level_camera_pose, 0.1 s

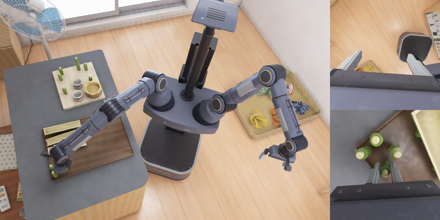R -367 1466 458, -10 99 2, 15 0 99, 23. L 688 1235 460, 0 100 0, -96 0 28, 110. Camera 1509, 10 86 50, 99 -12 0
R408866364490599502515500599023 L672809365500600500404500528110

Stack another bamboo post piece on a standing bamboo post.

R408866364490599502515500599000 L672809365500600500404500527110
